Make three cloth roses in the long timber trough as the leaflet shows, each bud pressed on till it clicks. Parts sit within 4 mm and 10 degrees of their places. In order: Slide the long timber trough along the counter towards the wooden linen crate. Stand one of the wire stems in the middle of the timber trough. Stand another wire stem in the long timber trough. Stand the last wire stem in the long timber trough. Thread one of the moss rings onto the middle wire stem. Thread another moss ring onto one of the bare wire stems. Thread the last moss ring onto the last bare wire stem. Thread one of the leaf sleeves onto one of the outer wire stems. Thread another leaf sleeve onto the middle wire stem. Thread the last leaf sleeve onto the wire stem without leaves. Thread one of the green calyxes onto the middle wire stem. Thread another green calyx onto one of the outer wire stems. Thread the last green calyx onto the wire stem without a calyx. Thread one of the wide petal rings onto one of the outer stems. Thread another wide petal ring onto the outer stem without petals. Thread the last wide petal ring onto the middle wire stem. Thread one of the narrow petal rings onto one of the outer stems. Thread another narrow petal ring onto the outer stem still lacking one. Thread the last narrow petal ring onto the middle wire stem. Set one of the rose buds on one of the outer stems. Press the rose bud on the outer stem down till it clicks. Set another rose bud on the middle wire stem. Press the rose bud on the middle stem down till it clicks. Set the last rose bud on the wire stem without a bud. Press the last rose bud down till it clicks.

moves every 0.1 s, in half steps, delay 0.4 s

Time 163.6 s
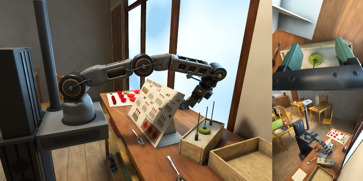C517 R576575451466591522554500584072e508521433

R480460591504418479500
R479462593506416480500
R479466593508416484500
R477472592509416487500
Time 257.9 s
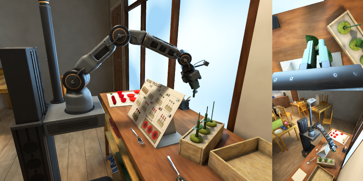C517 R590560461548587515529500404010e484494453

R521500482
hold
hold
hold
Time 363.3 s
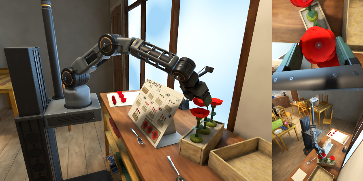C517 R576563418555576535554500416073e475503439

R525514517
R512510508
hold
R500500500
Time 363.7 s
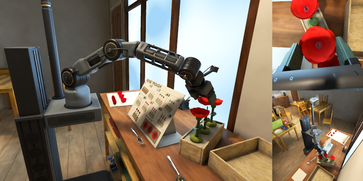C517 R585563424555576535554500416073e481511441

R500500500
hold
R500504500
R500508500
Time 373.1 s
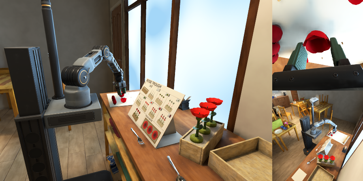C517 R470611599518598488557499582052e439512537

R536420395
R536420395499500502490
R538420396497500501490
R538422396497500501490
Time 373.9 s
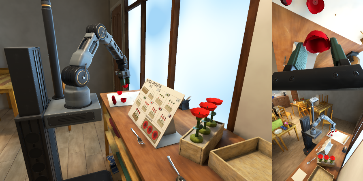C517 R483578563517598489557500582052e439480506

R540426397
R544432393
R548438390
R551450384
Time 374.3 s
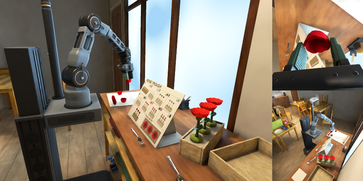C517 R491562542517598489557500582052e434471488

R555458384
R559470382
R561478383
R563488382499500497500
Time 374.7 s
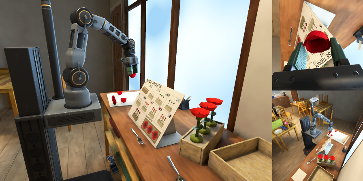C517 R500548519517598489557500582052e427468477

R565494383
R567498379
R567500379
R569500380
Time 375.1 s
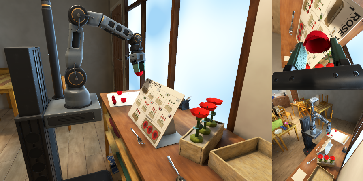C517 R512543495516598488557500582052e428468473

R569500380
R569500380
R569502380
R570504381
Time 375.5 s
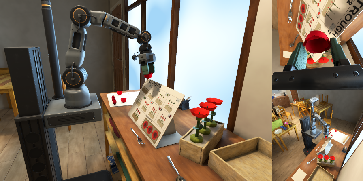C517 R525542470517598489557500582052e437470470

R572510382
R576518388
R582526393
R588538403
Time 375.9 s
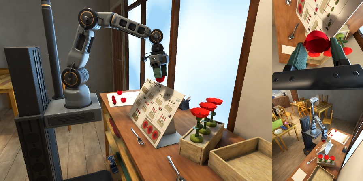C517 R539542446517598489557500582052e451475463

R589548415
R582554429
R573554443
R555548461
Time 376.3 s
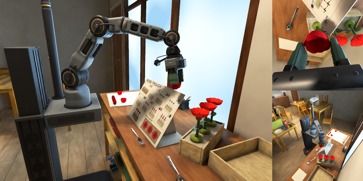C517 R555546423516598488557500582052e468489453

R537544474
R520528487
hold
hold
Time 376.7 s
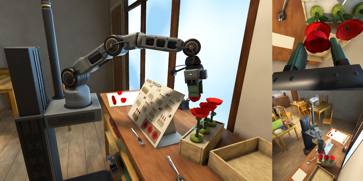C517 R571557410516598488557500582052e483513444

R500500500
hold
hold
R500500500
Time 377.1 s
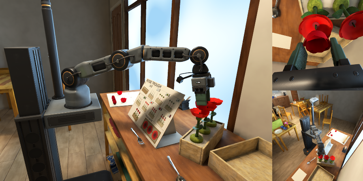C517 R574562407517598488557500582052e486520443

R500504500
R497508501
R495510502
R495508502
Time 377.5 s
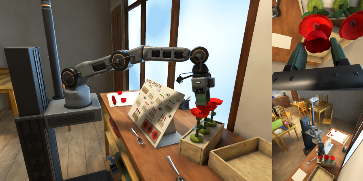C517 R574562407517598488557500582052e486520443

R497510501
R500512500
R500512500
R500510500
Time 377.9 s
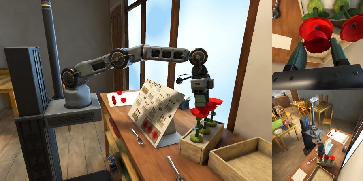C517 R573563408517598488557500582052e485517443

R500510500
R500512500
R499512502
R499512502
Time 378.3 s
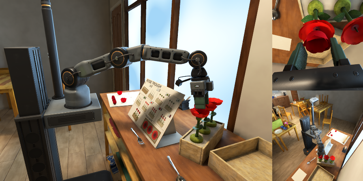C517 R573566408517598488557500582052e485517443

R500510500
R500510500500500500510
R500508500
hold
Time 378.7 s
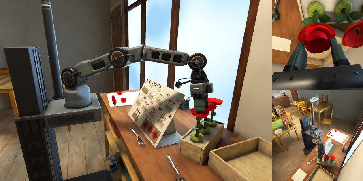C517 R573568408517598488557500582052e485517443

hold
hold
hold
hold
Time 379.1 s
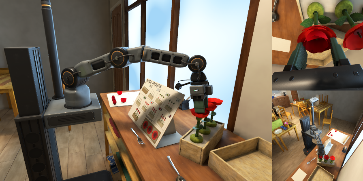C517 R573570408517598488557500582057e485517443

hold
R500476500
R497452505500502500506
R485438526502504501500
R472440553503506504500
R457444582504510506500
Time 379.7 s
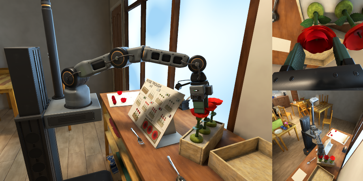C517 R573568408517598488557500582062e485517443

R448452599505514507500
R441464614507516508500
R437472618509516509500
R436482620509516509500
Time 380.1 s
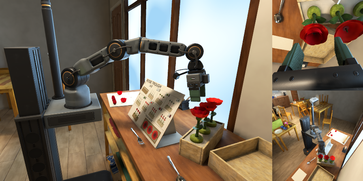C517 R568556418514598489561500579068e480503449

R437488623509516509500
R437494623507516508500
R436496624507516508500
R437498623509516509500
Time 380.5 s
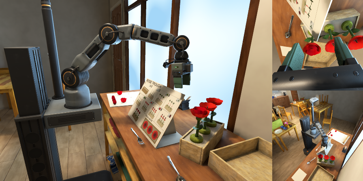C517 R556550441508599492569500572068e468487460

R437500623509516509500
R439502624510516507500
R439502624510514507500
R439500624510516507500
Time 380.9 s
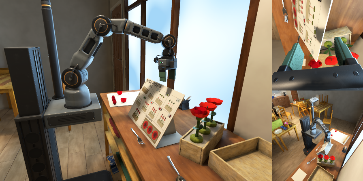C517 R543548467503600497577500564068e458479469

R439500624510516507500
R438500625510516507500
R438500625511516505500
R439504624511516505500
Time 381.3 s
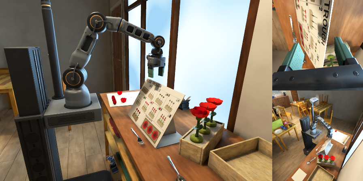C517 R530549492498600503584500555068e450475476

R439508622511516505500
R441516623511516505500
R441524623511516505500
R441532623511516505500
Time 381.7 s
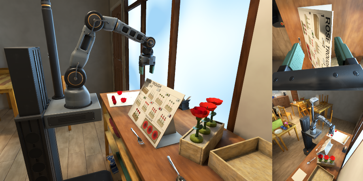C517 R516549518495599510589500545068e444473481

R443540619512516504500
R445548616512516504500
R446554614512516504500
R448560613512516504500
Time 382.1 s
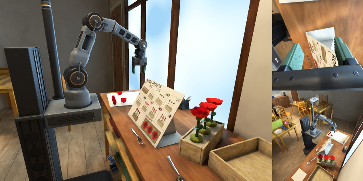C517 R505552540494599516593500536068e442473486

R449566611513516502500
R449568611513516502500
R448566610511516501500
R449566611511516501500
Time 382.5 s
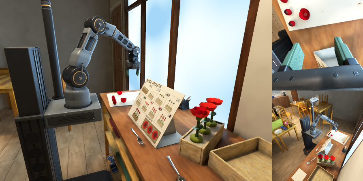C517 R492564567494597525597500523068e444478498

R449566611511516501500
R449568611513516502500
R449566611513516500500
R449568611512516499500
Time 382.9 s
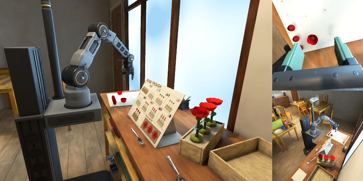C517 R481578589496595532599500512068e444486512

R451566607512516499500
R455564596511514501500
R462558581509512500500
R473550558507508499500
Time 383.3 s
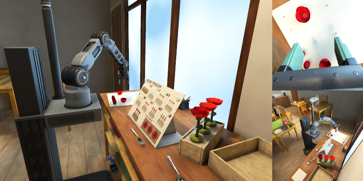C517 R470592612500592539600500501068e442498527

R484542537505504498500
R494524517
R499510506502502501500
hold
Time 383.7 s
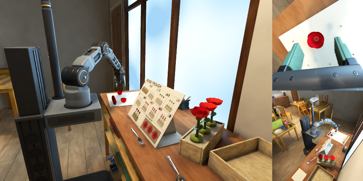C517 R462604628503590544600500493068e439513537

hold
R499518497
R498536495
R497546496
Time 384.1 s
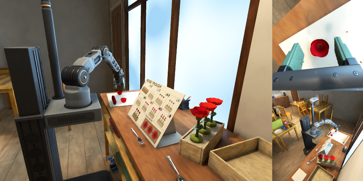C517 R461607631504589545600500491068e438517539

R500540500
R500524500
hold
hold
